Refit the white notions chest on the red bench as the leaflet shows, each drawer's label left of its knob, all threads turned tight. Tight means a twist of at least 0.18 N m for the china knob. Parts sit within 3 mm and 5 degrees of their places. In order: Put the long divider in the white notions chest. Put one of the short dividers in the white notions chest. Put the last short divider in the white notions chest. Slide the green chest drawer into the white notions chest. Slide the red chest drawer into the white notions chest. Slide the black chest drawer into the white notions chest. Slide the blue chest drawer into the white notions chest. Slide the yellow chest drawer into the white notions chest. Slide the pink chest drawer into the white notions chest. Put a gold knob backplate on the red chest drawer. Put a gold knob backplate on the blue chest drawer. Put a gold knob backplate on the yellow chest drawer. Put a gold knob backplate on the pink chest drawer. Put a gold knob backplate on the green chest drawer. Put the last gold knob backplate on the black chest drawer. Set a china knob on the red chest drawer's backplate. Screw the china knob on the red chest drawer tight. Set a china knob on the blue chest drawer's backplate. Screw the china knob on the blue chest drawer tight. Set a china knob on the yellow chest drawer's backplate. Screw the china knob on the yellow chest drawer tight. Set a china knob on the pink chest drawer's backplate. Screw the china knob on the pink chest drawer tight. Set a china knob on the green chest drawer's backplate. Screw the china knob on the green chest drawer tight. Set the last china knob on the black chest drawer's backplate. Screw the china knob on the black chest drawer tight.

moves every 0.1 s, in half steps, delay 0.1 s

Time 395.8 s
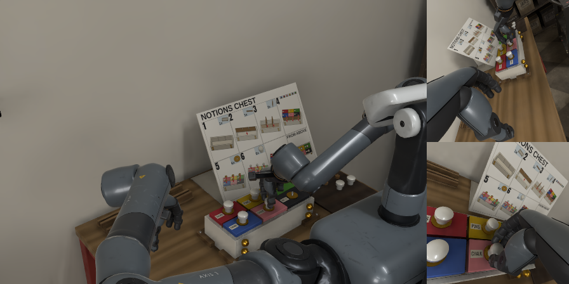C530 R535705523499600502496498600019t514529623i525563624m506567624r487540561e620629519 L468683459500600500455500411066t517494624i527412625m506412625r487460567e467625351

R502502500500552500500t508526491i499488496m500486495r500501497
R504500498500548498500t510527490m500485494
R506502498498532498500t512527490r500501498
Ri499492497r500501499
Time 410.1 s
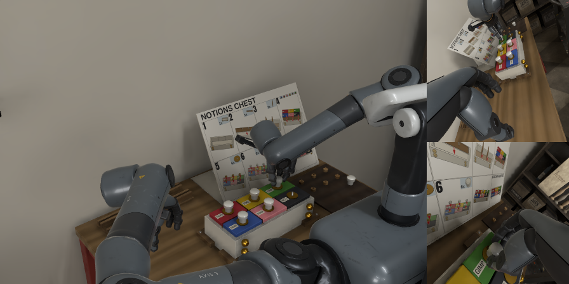C530 R546705549499600502561499580023t517525624i525565625m506564625r486542557e611620517 L468683459500600500455500411066t517494624i527412625m506412625r487460567e467625351

R502500498500402500500t500498500i500502500m500503500
R502500498500398500500t500497500i500503500m500503500e592500489
R502500500500394500500t500499500i500504500m500504500r500499502
R500500500500394500500m500502500r500499505
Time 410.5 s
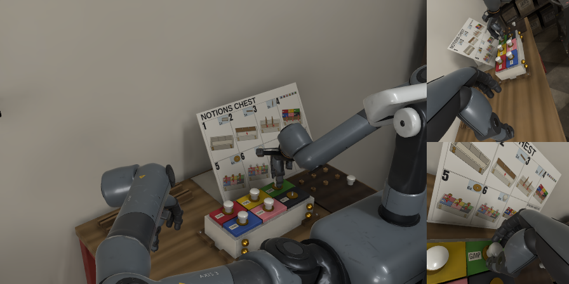C530 R546705549500600502491498600029t517523624i525568625m506568625r486542557e628619515 L468683459500600500455500411066t517494624i527412625m506412625r487460567e467625351

R502500498498396500500t500501500r500499505e573506478
R502498500498406502500i500500499r500499506
R502500502500418502500r500499505e523484483
R502500502500428500500r500499504
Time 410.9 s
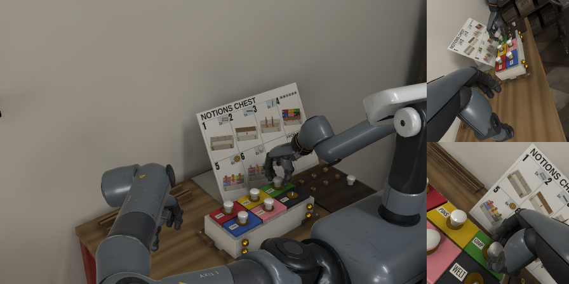C530 R547705549500600502426499567030t517523624i526570625m506570625r487541563e643620511 L468683459500600500455500411066t517494624i527412625m506412625r487460567e467625351

R502498504500440500500
R502498504500450500500r500500501
R500500502500454500500e494508508
R498498498500452500500e507538516
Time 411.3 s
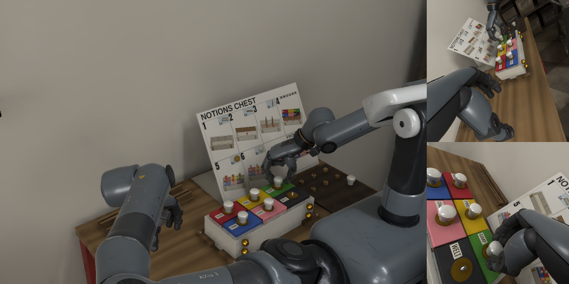C530 R547705549500600502404499529030t517524624i526570624m506570625r487540566e641614509 L468683459500600500455500411066t517494624i527412625m506412625r487460567e467625351

R502502498500444498500e511558520
R502500500500434500500e503570524
R502500500498426500500
R500498500498414500500
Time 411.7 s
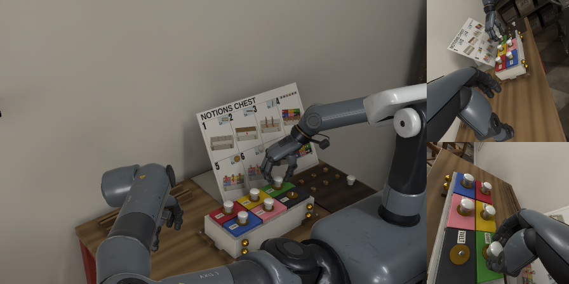C530 R547705550500600503401501485030t517524624i526570624m506570625r487540566e643626513 L468683459500600500455500411066t517494624i527412625m506412625r487460567e467625351

R498498500500402500500
R500500500500396500500
R500502500500400498500
R500502500500434498500e436516512
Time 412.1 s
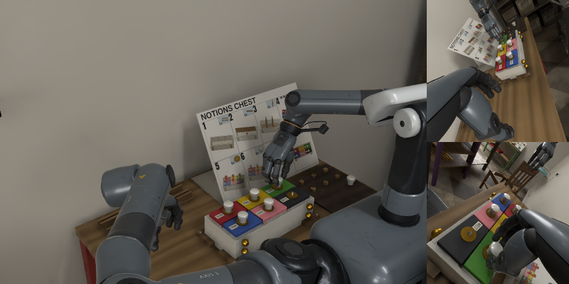C530 R547705550499600502436501423030t517524624i526570624m506570625r487540566e631636519 L468683459500600500455500411066t517494624i527412625m506412625r487460567e467625351

R500500500500474498500
hold
hold
hold
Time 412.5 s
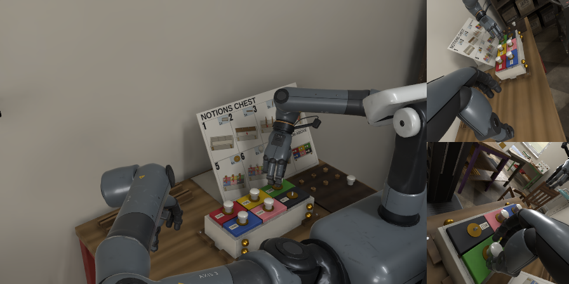C530 R547705549500600502453502412030t517524624i526570624m506570625r487540566e622638521 L468683459500600500455500411066t517494624i527412625m506412625r487460567e467625351

hold
hold
R500502500
R500502500
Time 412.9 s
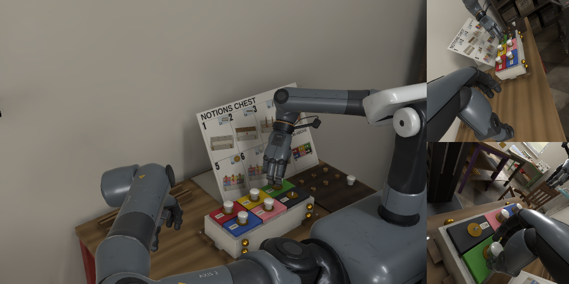C530 R547705550500600502453502412030t517524624i526570624m506570625r487540566e622638521 L468683459500600500455500411066t517494624i527412625m506412625r487460567e467625351

hold
hold
Rt500506499i500496500m500494499
hold
Rt500505500i500496500m500494500
